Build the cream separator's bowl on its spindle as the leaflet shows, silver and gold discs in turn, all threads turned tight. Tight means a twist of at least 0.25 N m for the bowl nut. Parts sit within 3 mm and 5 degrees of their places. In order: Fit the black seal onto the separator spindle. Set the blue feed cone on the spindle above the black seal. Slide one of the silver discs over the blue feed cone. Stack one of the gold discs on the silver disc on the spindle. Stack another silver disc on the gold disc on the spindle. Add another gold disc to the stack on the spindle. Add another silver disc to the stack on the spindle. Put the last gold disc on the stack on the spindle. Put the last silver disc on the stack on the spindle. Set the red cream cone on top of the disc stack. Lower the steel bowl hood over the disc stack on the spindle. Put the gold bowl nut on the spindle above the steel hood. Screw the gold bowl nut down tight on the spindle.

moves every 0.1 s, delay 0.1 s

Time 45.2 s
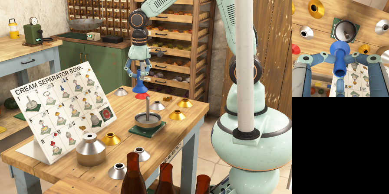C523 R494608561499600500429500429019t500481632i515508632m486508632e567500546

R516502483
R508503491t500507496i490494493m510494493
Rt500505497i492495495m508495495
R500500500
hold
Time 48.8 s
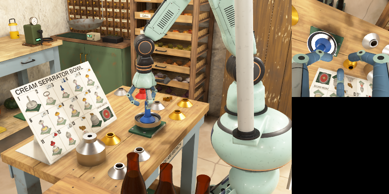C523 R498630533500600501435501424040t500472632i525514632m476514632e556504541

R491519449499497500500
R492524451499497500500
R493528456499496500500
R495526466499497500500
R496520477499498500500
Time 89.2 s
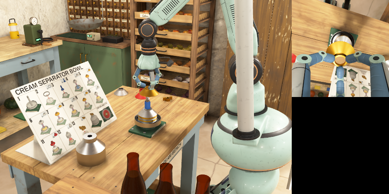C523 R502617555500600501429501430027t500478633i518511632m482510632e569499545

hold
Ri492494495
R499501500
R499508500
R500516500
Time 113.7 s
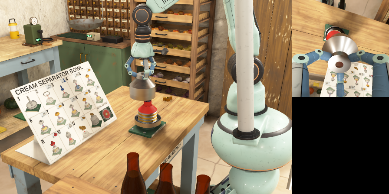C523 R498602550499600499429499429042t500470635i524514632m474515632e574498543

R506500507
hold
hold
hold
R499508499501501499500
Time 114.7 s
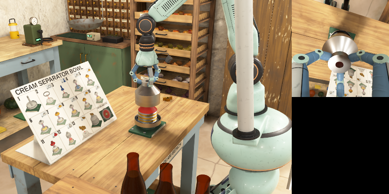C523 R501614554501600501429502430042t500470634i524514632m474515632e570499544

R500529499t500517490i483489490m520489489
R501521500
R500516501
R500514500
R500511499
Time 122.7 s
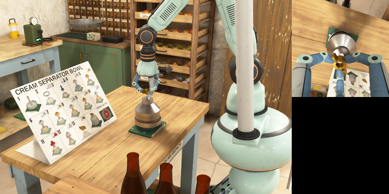C523 R502623554501600501430501429022t500480632i517509632m484508632e564501546

R500500500499501501500
hold
R500500500499500500500
hold
hold
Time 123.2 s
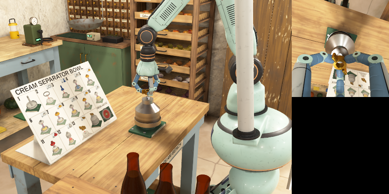C523 R501623554500600500429500430022t500480632i517509632m484508632e564501546

R499505501
R499509501
R499510501
R500508500i488492492
R500505500
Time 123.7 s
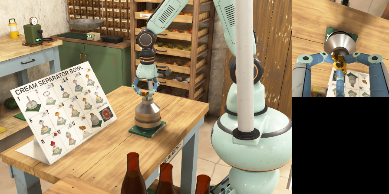C523 R501627554500600499429500430022t500480632i517509632m484508632e562502546

hold
hold
R500502500501523500500
R499502500501546500500
R500502500500554500500
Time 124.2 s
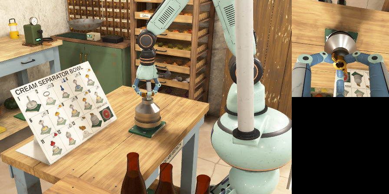C523 R501627554500600500415500448022t500480632i517508631m485509631e561502546

R500502501500556501500
R500502501500556501500
R500501500500556500500
R500501500500557500500
R500502500500556500500
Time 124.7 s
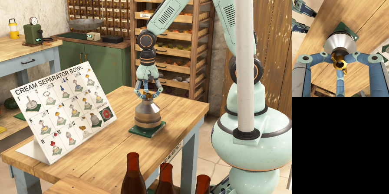C523 R501627555500600500412500547022t500480632i517508631m485508631e561502546

R500501500500555501500m510493493
R500501500500553500500t500506497i491495495m508494495
R500500499500533500500t500502499i497498498m503498498
R500498499500512500500t500499500i501500500m499501500
Rt500497500i503501500m498502500
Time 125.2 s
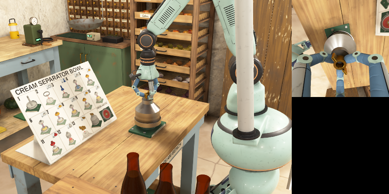C523 R501627555500600500472500596023t500480632i518509632m484509632e561502546

R500499499t500496500i503502500m497502500
hold
Rt500498500
Rm498501500
Rt500497500i503502500m495502500
Ri503503500m495502500
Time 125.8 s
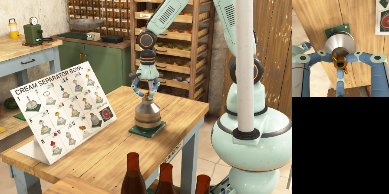C523 R501627554500600500473500596031t500475632i521511632m481511632e562502546

hold
Rm498501501
Rt500497501i503502501m497502501
hold
Rm498502500
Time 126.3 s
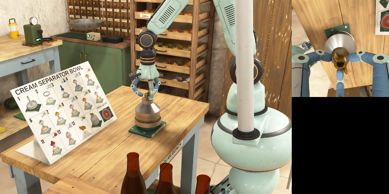C523 R501627554500600500473500596041t500471633i525514632m475514633e562502546

Rt500499500
Rt500497501i503502501m497502501
R499499501
R499499502i504502503m496502503
R499498503t500497503i503502503m497502503
R498497503500499500500t500496504i505503506m495503506
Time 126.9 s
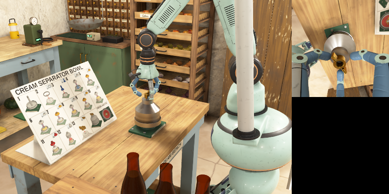C523 R501626555500600500473500596051t500467634i529517635m471517635e562502546

R490496502500494500500t500495506
R482496502500488500500t500497503i503502505m497502505
R475497507500485500500t500495505i503501504m497502504
R472497514500484500500t500496503i502501504m498501504
R479498523500484500500i502501503m498501503
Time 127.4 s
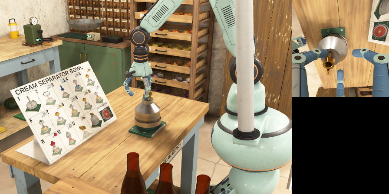C523 R493624558500600500455500590065t500459642i535520642m465520642e558504547

R490499527500485500500t500502500
R504500525501485500500t500504499
R516500518501485500500t500505499
R524500506500484501500t500504500
R526500492500485500500
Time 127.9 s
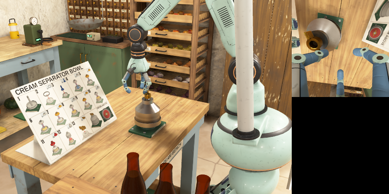C523 R493624569500600500432500573066t500461642i537521644m463521644e556505551

R521500478500485500500
R510501469500484500500t500497501
R496501466500484500500
R483501469500485500500t500496502
R472501479500485500500t500496501
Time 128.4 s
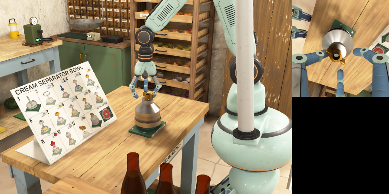C523 R498624555500600500413500550066t500461643i537521644m463521644e562502547

R467500491500485500500
R470500505500485500500
R478501516500485500500
R492501523499485500500t500503500
R505500524500485500500
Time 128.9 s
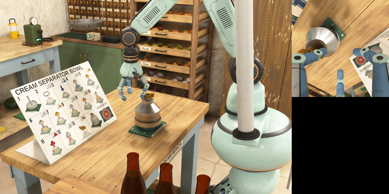C523 R484624556500600500403500523070t500456644i537521644m463521644e552507547

R518500517500484500500t500503500
R528500507500484500500
R529500492500485500500t500499500
R526501479500485500500
R515501469500485500500t500497500
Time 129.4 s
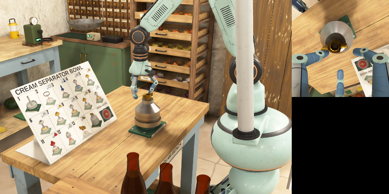C523 R495624559500600500400500494067t500461644i537521644m463521644e558504548

R504500464500484500500
R489500468500485500500t500498500
R478501475500485500500
R472501489500485499500
R473500503500485500500t500502500
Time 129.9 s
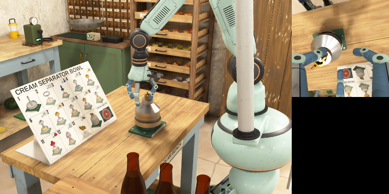C523 R492625544500600501406500465070t500456644i537521644m463521644e558503544

R481500515499485500500t500503500
R492500524499484500500t500503500
R507501525500485500500t500502500
R521501521500485500500
R530500508500484501500
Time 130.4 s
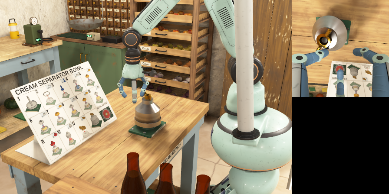C523 R488625553500600500420500440067t500461644i537521644m463521644e553506546

R534500496500484500500
R531500482500485500500t500498500
R522501472500485500500
R508501467500485499500t500498500
R494500468500485499500
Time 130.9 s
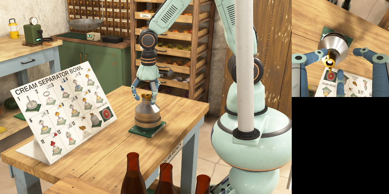C523 R502625546500600500441500419069t500458644i537521644m463521644e564501544

R483500477500485500500t500501500
R476500489500485500500t500503500
R476501504499485500500
R481501517499484500500t500503500
R493500526500484500500
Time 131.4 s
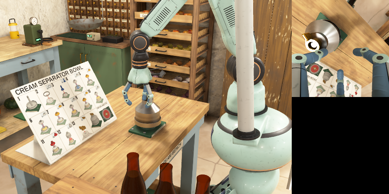C523 R493625540500600500466500406068t500459644i537521644m463521644e557503542

R507500529500485500500
R519500523500485500500t500499500
R527501516500484500500t500498500
R527501507500484500500
R521500502500486500500t500498500
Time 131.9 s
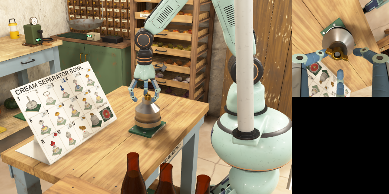C523 R500626551500600500495500400067t500460644i537521644m463521644e561502545

R507500504501492500500t500498500
R494500508
R492501507
hold
R500500500500500500500
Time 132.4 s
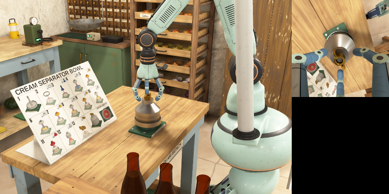C523 R501626554500600500506500400069t500458644i537521644m463521644e563502546

hold
Rt500504497i495497493m505497493
R500500500500501500500t500509493i489494488m511494488
Rt500512489i490494489m510494489
R500501500499502500500t500510491i492496494m508496494
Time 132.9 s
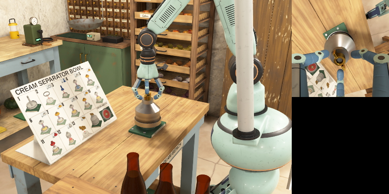C523 R501626554500600500505500400052t500464639i529517636m471517636e563502546

R500502500500502500500t500506495i498499498m502499498
R500503500500502500500t500503499
R500504500500502500500t500497504i495497498m504497498
R500504500500502500500t500493504i499499500m501499500
R500504500500502500500t500502499
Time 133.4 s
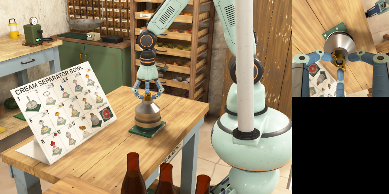C523 R501627554500600500501500400039t500471635i523513632m477513632e562502546

R500504500t500504497
R500503500
hold
hold
Rt500505499i496498500m504498500
hold
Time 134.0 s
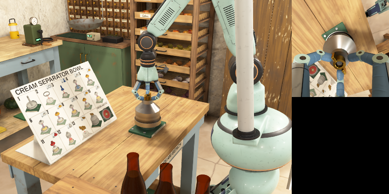C523 R501629554500600500500500400038t500473633i523513632m477513632e560502546

Ri496498500m504498500
Rt500503500i496498500m504498500
Rt500503500i496498500m504498500
Rt500503500i496498500m504498500
Rt500498500i496498500m499500500
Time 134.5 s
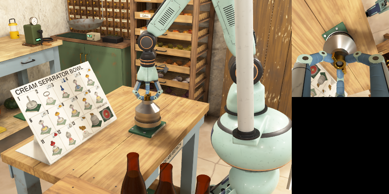C523 R501629554500600500500500400026t500478633i518510633m482510633e560502546

Rt500501498i498498498m503499498
Rt500505497i493496495m508496495
Rt500508496i491495493m510495494
R500500500500503500500
R500500500500521500500i491494495
R500500500500540500500
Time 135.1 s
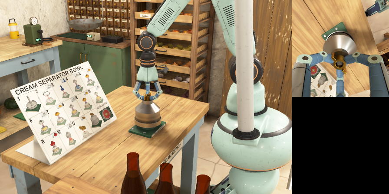C523 R501629554500600500494500400022t500479632i516509632m484509631e560503546

R500500500500548500500
R500500500500549500500
R500500500500550500500
R500500501500551500500t500507496i490494493m509496495
R500500501500549500500t500508496i489493493m510495494
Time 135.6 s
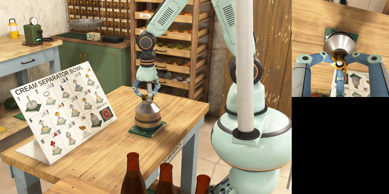C523 R501629554500600500418500443022t500479632i516509632m484509631e560503546

R500499500500549500500t500507496i490494493m508495495
R500499500501550500500t500506497i490495494m507495496
R501500500501550500500t500507496i488495493m508494495
R501500500500550501500t500508495i486495491m508493494
R500500499500548501500t500509495i483494490m508492494
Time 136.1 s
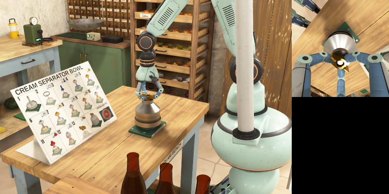C523 R501629555500600500405500530022t500480632i519508633m487510631e560503547

R499500497500531500500i483495490
Rm505495496
R496499496501504500500i480496489
Ri481494490m508495494
hold
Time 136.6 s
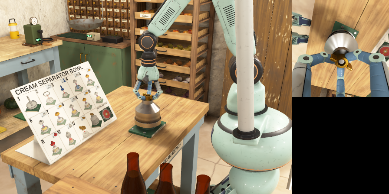C523 R502629556500600500421500561021t500481632i522508633m488507630e561502547

R496500496500500500500t500506496i485495492m506496495
R496499496500487500500t500502499i494498498m502499499
R496499496501474499500t500499500i501500500m499501500
R496499496501468499500t500497500i503501500m498502500
R497499497500468500500t500495500i506501500m498504500
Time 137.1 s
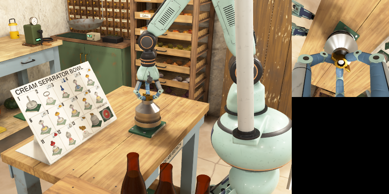C523 R502629555500600500408500538024t500480632i521509633m485507631e561502547

R498497498500480500500t500485503i514509507m485511505
R500495499500492500500t500479507i510509506m479513508
R500487500500494500500t500487506m478514508
R501478500500491500500t500496503i501504501m492505504
R503468499500486500500t500502501m501499501
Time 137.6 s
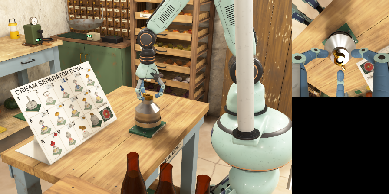C523 R501624554500600500401500511064t500460639i533517639m463522639e562502546

R506460499500483500500t500502500
R513458498500482500500
R518461496500482499500
R517469496500485499500t500499501
R513477497500489499500
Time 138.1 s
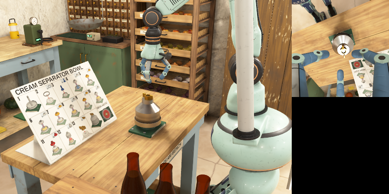C523 R507604553500600500402500479060t500463639i533519639m467519640e580497543

R508487499500494499500
hold
R500500500500500500500
hold
hold
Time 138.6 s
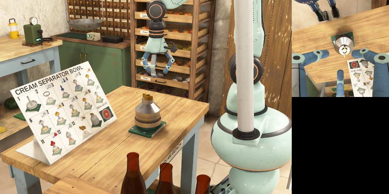C523 R510599553500600500404500472060t500462640i533519639m467519640e586496542

hold
hold
hold
hold
hold
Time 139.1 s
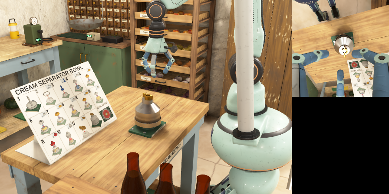C523 R510599553500600500404500472060t500462640i533519639m467519640e586496542

done
